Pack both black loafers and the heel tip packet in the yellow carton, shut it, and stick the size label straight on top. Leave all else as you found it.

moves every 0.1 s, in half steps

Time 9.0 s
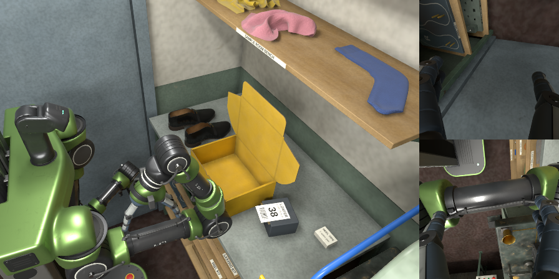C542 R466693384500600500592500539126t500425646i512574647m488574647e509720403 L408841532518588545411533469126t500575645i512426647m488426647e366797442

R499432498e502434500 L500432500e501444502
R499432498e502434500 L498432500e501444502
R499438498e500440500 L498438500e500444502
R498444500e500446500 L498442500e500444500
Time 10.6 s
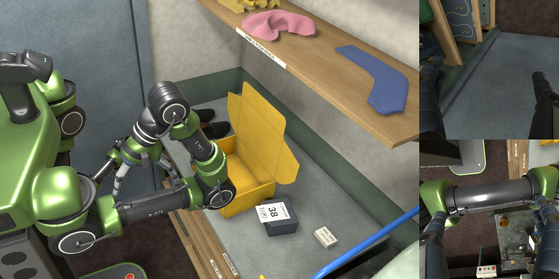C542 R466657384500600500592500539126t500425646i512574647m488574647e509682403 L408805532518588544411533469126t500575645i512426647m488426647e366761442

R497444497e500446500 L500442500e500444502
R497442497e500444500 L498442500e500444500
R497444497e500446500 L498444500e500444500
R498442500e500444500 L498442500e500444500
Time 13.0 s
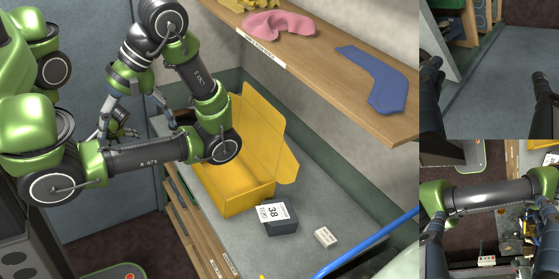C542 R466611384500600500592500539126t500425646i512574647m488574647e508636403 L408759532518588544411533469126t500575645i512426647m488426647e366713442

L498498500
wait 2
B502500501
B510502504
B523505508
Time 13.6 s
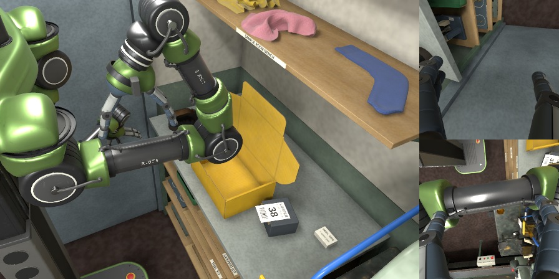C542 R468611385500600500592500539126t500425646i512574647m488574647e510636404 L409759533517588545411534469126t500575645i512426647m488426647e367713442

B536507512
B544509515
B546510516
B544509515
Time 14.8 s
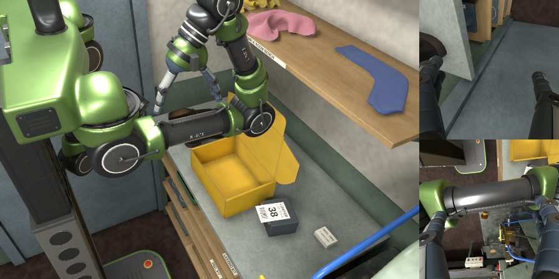C542 R492611407500600500589500545126t500425646i512574647m488574647e533636430 L424759551514588546413533463126t500575645i512426647m488426647e388713458

hold
hold
hold
hold
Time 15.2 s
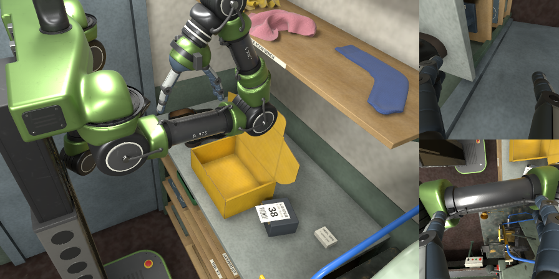C542 R493611408500600500589500545126t500425646i512574647m488574647e534636430 L424759552514588546413533463126t500575645i512426647m488426647e388713458

hold
hold
hold
R498502501501504504500t500504500i500497500m500497500 L509496506501506502500t500493500i500507500m500507500
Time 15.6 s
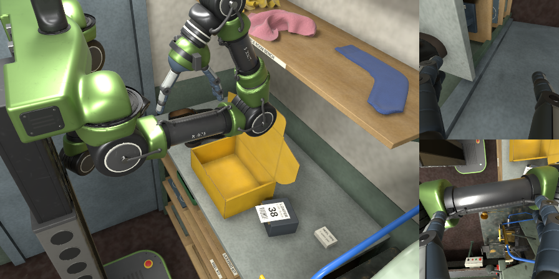C542 R493611408500600500589500545126t500425646i512574647m488574647e534636430 L424759552514588546413533463126t500575646i512426647m488426647e388713458

R496504501504508509500t500507503i500494502m500494502 L518492510503512503500t500488500i500512500m500512500
R495508503508516516500t500502500i500498500m500498500 L536486521504522507500t500489500i500511500m500511500
R497512505510522525500t500506501i500496501m500496501 L553478529506530510500t500497500i500502500m500502500
R500516510513528530500t500516503i500488503m500488503 L568470535507538512500t500487502i500509502m500509502
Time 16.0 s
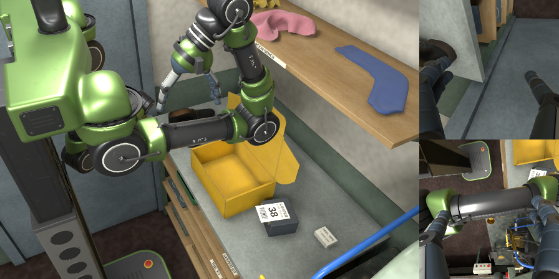C542 R492612409492600503592506539121t500431647i512569648m488569648e536639425 L429757555516587546409531473109t500564646i512438647m488438647e389714462

R505518514514532534500t500500499i500499500m500499500 L576464535507544514500t500498500i500502500m500502500
R510518519516534535500t500507501i500494501m500494501 L579460529506546516500t500488501i500510501m500510501
R514518520519534533500t500491497i500506497m500506497 L579458523506546516500t500504499i500498499m500498499
R517520523519536531500 L576458516506546516500t500495500i500503500m500503500
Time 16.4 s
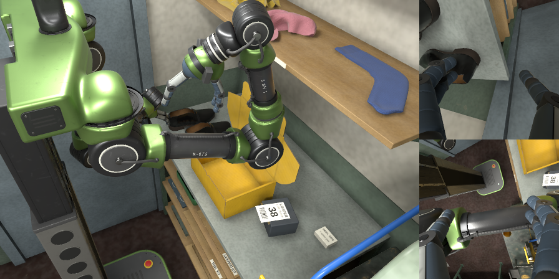C542 R494615412473595516595523521113t500435647i512565648m488565648e538650412 L443751560520587544403522500097t500557647i512443648m488443648e392716471

R519520523521536532500 L575458512506546518500t500506499i500496499m500496499
R525522524521536532500 L576462508506546518500
R531522524521536532500 L579466505506546520500t500505499
R536524523520538529500 L580470501504546519500
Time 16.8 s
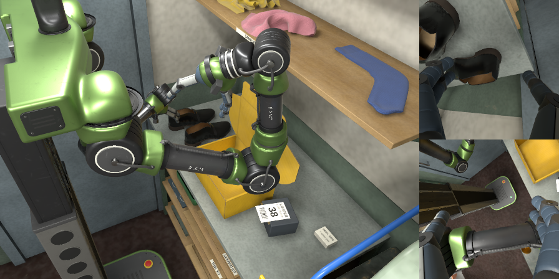C542 R498619417462586533592538506122t500430646i512569646m488569646e537662401 L456745561522588542404512526103t500561646i512441647m488441647e397717478

R540526524520538529500 L581474499503546521500
R542528522520538527500 L581474497503546521500
R546530523522538528500 L583476497503544521500
R548530522520540527500 L583476495504544519500
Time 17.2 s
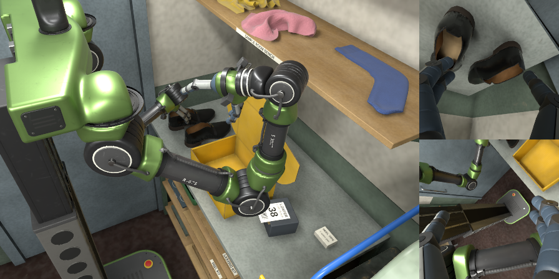C542 R505623421458575551584553492122t500430646i512569646m488569646e531674391 L469741561521590538413500549104t500561646i512440647m488440647e404718484

R551532520520540527500 L583478495504544519500
R551534518520538527500 L578478494503546521500
R549534518519536525500 L571480494503544521500
R540528514516528520500 L559484496503542521500
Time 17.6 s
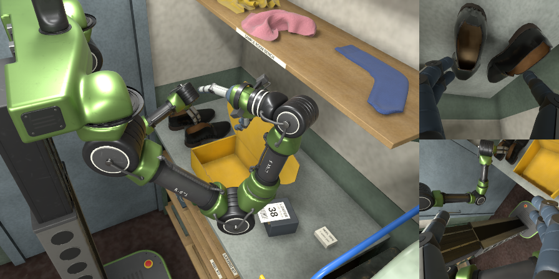C542 R514628425459562567572567482122t500430646i512569646m488569646e523686385 L482738560518592534428489569104t500561646i512440647m488440647e412717488

R528522511511522515500 L544488496503540521500
R515512506 L530492497502532517500
R505506503 L515494499503524513500
hold
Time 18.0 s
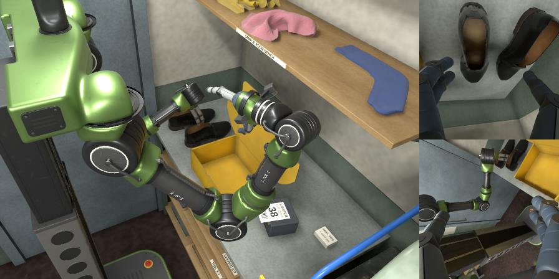C542 R517631426461558572568571480122t500430646i512569646m488569646e518690383 L487737560515593533442482580104t500561646i512440647m488440647e416716490

L500498500
hold
L498500500500502500500
hold
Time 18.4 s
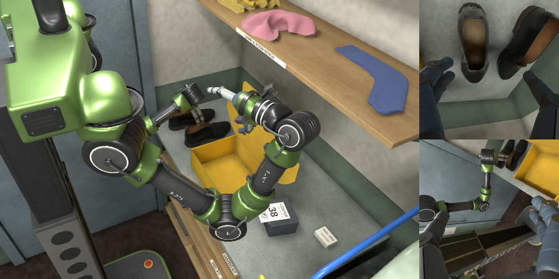C542 R517631426461558572568571479122t500430646i512569646m488569646e518691383 L487737559515593533444481581104t500561646i512440647m488440647e416716490

hold
L498498500
hold
hold
R494496501 L496496499
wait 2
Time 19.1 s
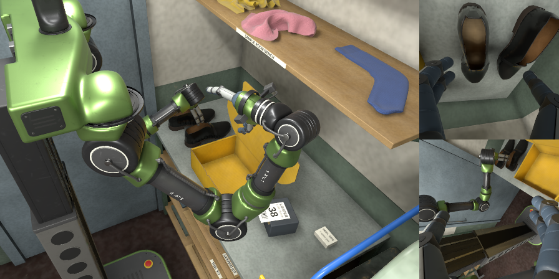C542 R517630426461558572568571479122t500430646i512569646m488569646e518690383 L487736559515593533445481581104t500561646i512440647m488440647e416716490

hold
hold
R501504502503504503500 L504510501t500496500i500504500m500504500
R511510505504510507500 L512522503
R525522508509518514500 L525540506t500496500i500504500m500504500
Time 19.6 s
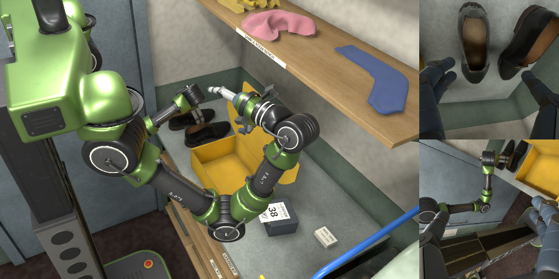C542 R518631426462556574566572479122t500430646i512569646m488569646e517691382 L488738560515593533444481581097t500558646i512444647m488444647e416716490

R537530509512524519500 L537558509t500496500i500504500m500504500
R546540513517530523500 L541570510t500496500i500504500m500504500
R552544515519534525500 L540576512t500495500i500504500m500504500
R556548515520536527500 L534576512t500495500i500504500m500504500
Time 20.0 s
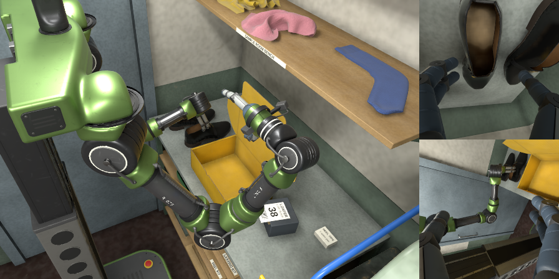C542 R526637429468544584552582476122t500430646i512569646m488569646e508699381 L495749561515593533445481581088t500553646i512448647m488448647e419716491

R556550515518536527500 L526574512t500495500i500504500m500504500
R554552515518536527500 L520568513t500495500i500504500m500504500
R554554517518536527500 L516564512t500495500i500505500m500505500
R554554515518536527500 L512552511t500495500i500505500m500505500
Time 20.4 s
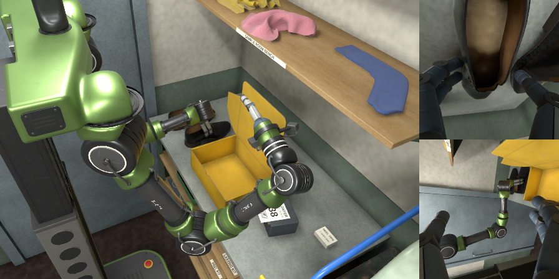C542 R536645432480531593533591477122t500430646i512569646m488569646e496707380 L499761563515593533444481581077t500547646i512453647m488453647e422715493

R550550514518534527500 L508538508t500495500i500505500m500505500
R540542512515528522500 L505520505t500495500i500505500m500505500
R529532509511520515500 L501510502500502500500t500495500i500505500m500505500
R515518506506512510500 Lt500495500i500505500m500505500
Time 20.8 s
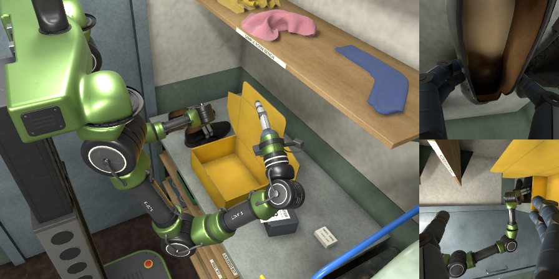C542 R543652434491522597519596481122t500430646i512569646m488569646e485712381 L500764564515593533445481581066t500542646i512459647m488458647e424715493

R506508501 L498500500t500500499i500505500m500499500
Lt500496500i500503500m500503500
Lt500484498i500511499m500512499
Lt500474494i500518497m500520497
Lt500471493i500521496m500522496
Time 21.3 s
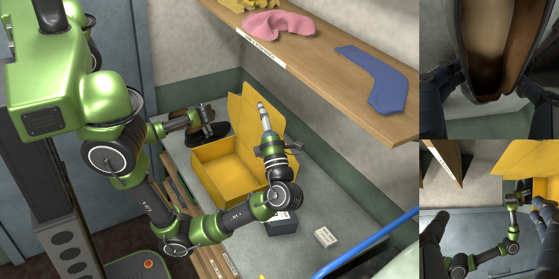C542 R543653434492521598517597481122t500430646i512569646m488569646e484712381 L500765564515593532445481581063t500539645i512460647m488459647e423715493

R500502500500502500500 L498494500t500471493i500523496m500524496
R506510501503506505500 L498484500500500498500
R518522504506514510500 L496464499503502497500
R531536509510522517500 L494440499504504493500
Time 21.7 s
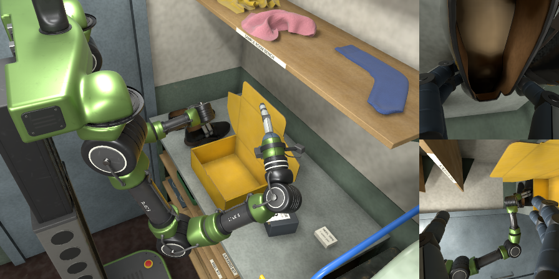C542 R545655434496519598513597482122t500430646i512569646m488569646e482713382 L500762564516593533445481582062t500539645i512460647m488459647e423715493

R541548510513528522500 L482422496504512491500
R547558511516534527500 L465414490504524493500
R551566510516536528500 L443414480503536495500
R553570509513538530500 L423416469503544497500
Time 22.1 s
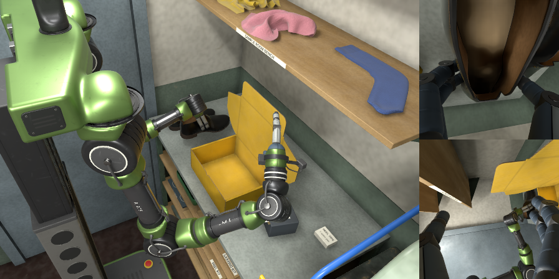C542 R554664436511511599496599490122t500430646i512569646m488569646e472715383 L495749562524592531456482588062t500539645i512460647m488459647e416716490

R554572505513540530500 L416420457502548499500
R555574503511540531500 L423424444502550500500
R553578500511540531500 L446428436502552500500
R554580499509540531500 L476432430502552499500
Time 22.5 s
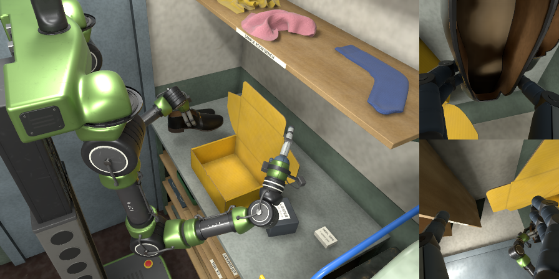C542 R563676437530508595478598499122t500430646i512569646m488569646e462717384 L483737553531592524482481597062t500539645i512460647m488459647e400718482

R553580494509540531500 L507438430500552498500
R553582492507540530500 L534442428501552496500
R552582488505540532500 L555450427501552496500
R551582485505540532500 L569456426499554496500
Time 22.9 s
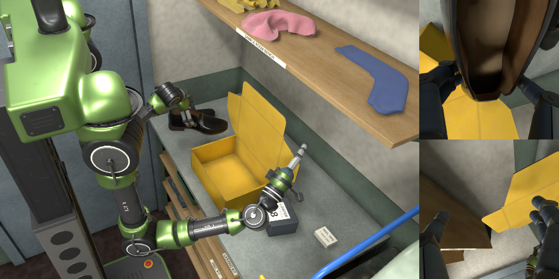C542 R573689436549511587462592510122t500430646i512569646m488569646e455718384 L489728542538591515510480597062t500539645i512460647m488459647e397717480

R549580483503540532500 L578462424499554498500
R548580481503540532500 L582468423499552498500
R547578476503540532500 L585476422499552498500
R547576474503540532500 L587484420499552498500
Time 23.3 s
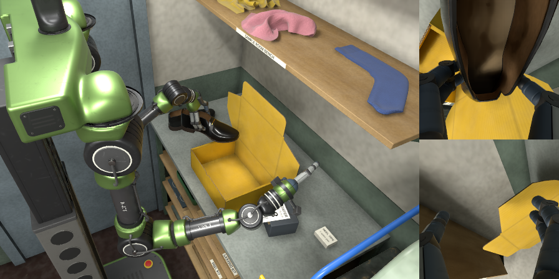C542 R582702432564519575450584521122t500430646i512569646m488569646e452718384 L503724529541591502538481590062t500539645i512460647m488459647e402718483

R546574472502540533500 L589490421499552498500
R546572472502540533500 L589494419498552500500
R546568472502540533500 L591500419498552500500
R544566471502540533500 L593506420498554500500
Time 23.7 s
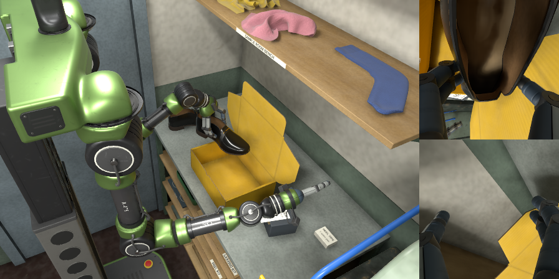C542 R589713428573530562442575533122t500430646i512569646m488569646e453718384 L516724518539592492560481578062t500539645i512460647m488459647e411717485

R541564473502538533500 L593512420499552498500
R539560474502536533500 L591516421499550498500
R532552479501530531500 L580516431499544498500
R522540485500524525500 L563512445499534498500
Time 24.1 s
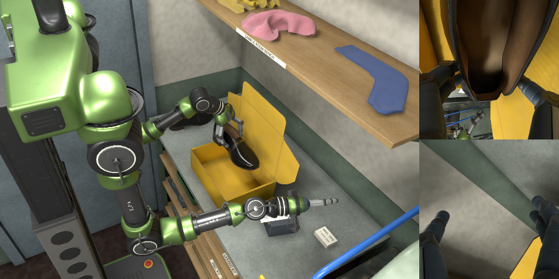C542 R596723424577542547437563546122t500430646i512569646m488569646e457717385 L531726505536591481579481558062t500539645i512460647m488459647e421716487

R515526489500516516500 L541508465499522498500
L521502480499512498500
hold
hold
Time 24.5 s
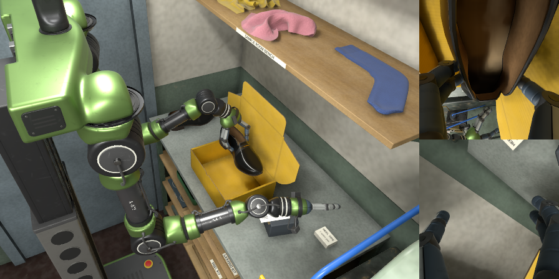C542 R598727422577548542436558550122t500430646i512569646m488569646e460717386 L536727500534591477584481550062t500539645i512460647m488459647e425715487

hold
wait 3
R500498500
hold
L496498499498500500500
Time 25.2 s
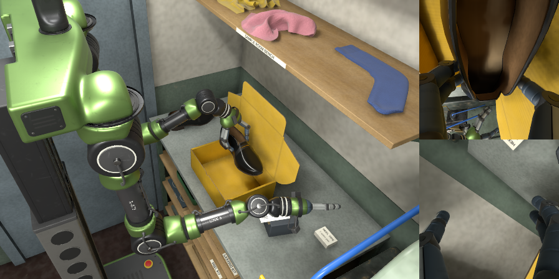C542 R598727422577548542436558550122t500430646i512569646m488569646e460717386 L536727500534591477584481550062t500539645i512460647m488459647e425715488

hold
hold
hold
R501504496501504504500 L498508501
R505512495502508509500 L500522502
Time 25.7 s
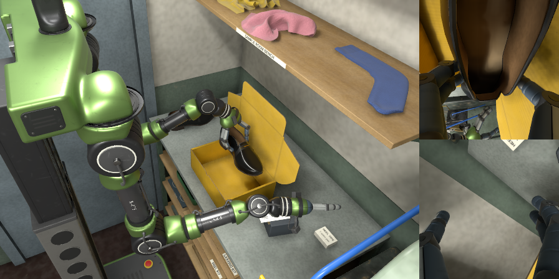C542 R599727422577549541436557551122t500430646i512569646m488569646e460717386 L536728500534591477584481550062t500539645i512460647m488459647e425715488

R514524493504516517500 L501546502
R521536491504522526500 L503566503
R525544490504528534500 L503584503
R527548490503530538500 L503592503
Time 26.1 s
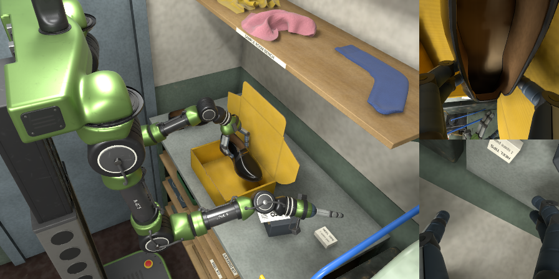C542 R602733420574558534435547560122t500430646i512569646m488569646e465717388 L537739501534591476584481550062t500539645i512460647m488459647e422715487

R526548494505532540500 L503592503
R523548497504532542500 L503590503
R521544499504532542500 L501582502
R518540502504530542500 L501572502
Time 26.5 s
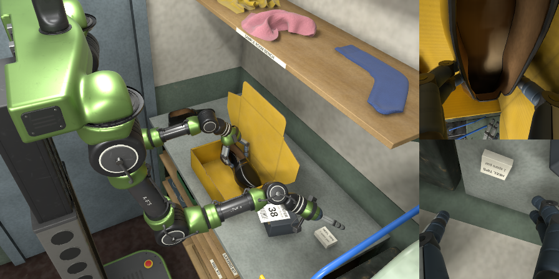C542 R606742419564574523438531572122t500430646i512569646m488569646e476714392 L538754501534591476584481550062t500539645i512460647m488459647e420716487

R516534504505528540500 L500560502
R511528505503526538500 L498550501
R507520504503522532500 L498538501
R505512503502516525500 L496526499
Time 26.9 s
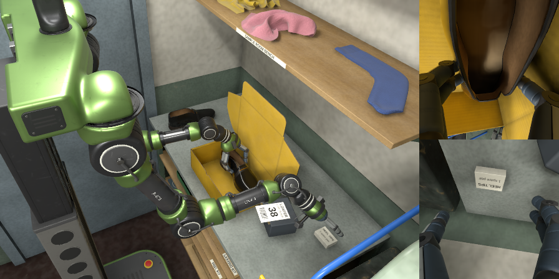C542 R608747420551585517444517581122t500430646i512569646m488569646e487710396 L539762502534591477584481550062t500539645i512460647m488459647e420716487

L498514500
R500500500500506508500
hold
hold
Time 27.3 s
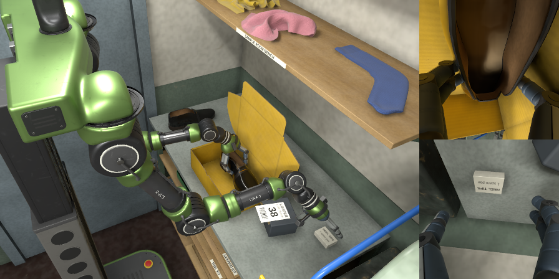C542 R609748420547587515446514583122t500430646i512569646m488569646e491708398 L539764501534591477584481550062t500539645i512460647m488459647e420716487

R498498501500500500500
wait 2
R498498500501502504500 L494498499t500479496i500518497m500518497
R500500500500506508500 L492496498t500493499i500506499m500506499
R502504500502512519500 L489490495t500501500i500499500m500499500
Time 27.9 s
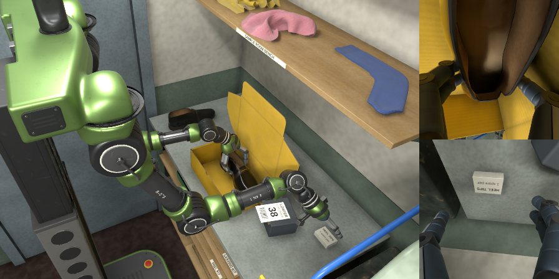C542 R609748420545588515447513584122t500430646i512569646m488569646e492708398 L538764501534591477584481550063t500539645i512460647m488459647e420716487

R503504503502518527500 L487478495t500502500i500498500m500498500
R503504503503522532500 L485458492t500503500i500497500m500497500
R501500502500524533500 L483438492t500503500i500496500m500496500
R500500502501520529500 L476418488t500512500i500489500m500488500
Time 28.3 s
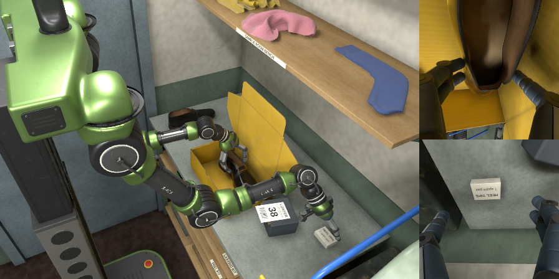C542 R609749421533594512455504589122t500430646i512569646m488569646e501702401 L536758500535591476584481550070t500543645i512457647m488456647e418716486

R500496502501514523500 L468404488500498500500t500518500i500483500m500483500
R498496500 L459398492498492501500m500487500
R496496499501504506500 L453400505494484501500
R496496499500502502500 L448416529491474504500t500503500
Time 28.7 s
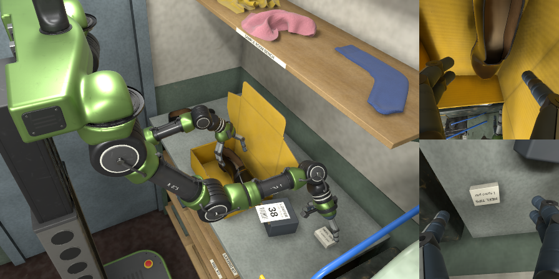C542 R609749421524597511460500592122t500430646i512569646m488569646e507698403 L531743499535591477582482554102t500560645i512441647m488440647e414717485

L444434554488464505500
L440456580488456505500
L434472595488452507500
L430486605490450508500
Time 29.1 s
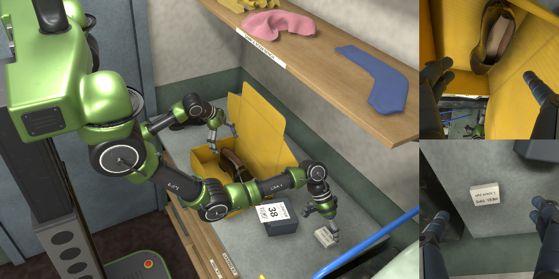C542 R609749421524597510461500592122t500430646i512569646m488569646e507698403 L522734510538590479569488571104t500561645i512440647m488440647e411717485

L425492607490450508500
L422498609492450508500
L422500609492450508500
L422502609492450508500
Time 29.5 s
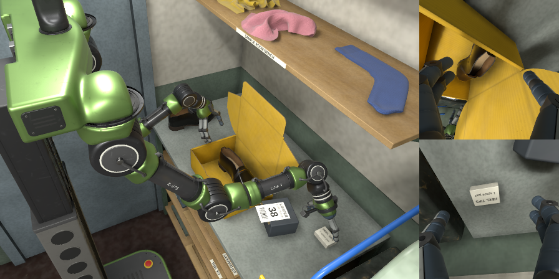C542 R609749421524597510461500592122t500430646i512569646m488569646e507698403 L512734525539591484550494586104t500561645i512440647m488440647e408717486

L423502607492450508500
L423502607492450506500
L425502607492450506500
L423502607492450506500
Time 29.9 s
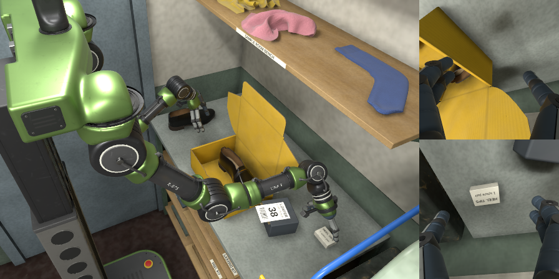C542 R609749421524597510461500592122t500430646i512569646m488569646e507698403 L498734545539592490521501598104t500561645i512440647m488440647e408717487

L423504607492448508500
L423502607492448508500
L421502607492450508500
L419504606492450506500
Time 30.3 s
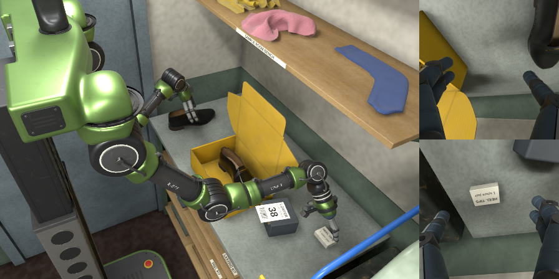C542 R609749421524597510461500592122t500430646i512569646m488569646e507698403 L486735563537593496493507600104t500561645i512440647m488440647e411717491

L419502606492450506500
L420504600492450506500
L424502595492454506500
L437502575493462504500
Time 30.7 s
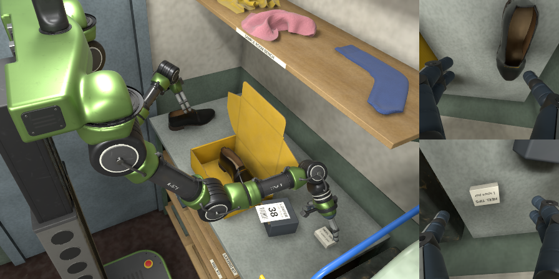C542 R609749421524597510461500592122t500430646i512569646m488569646e507698403 L474736579535594502466511593104t500561645i512440647m488440647e413716498

L454500557495472503500
L472498532
L486498515500492502500
hold
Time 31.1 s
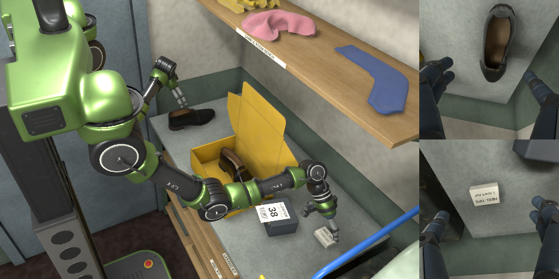C542 R609749421524597510461500592122t500430646i512569646m488569646e507698403 L468736587533594503455513588104t500561645i512440647m488440647e414715502

hold
hold
hold
hold
L502510500t500494500i500505500m500503499
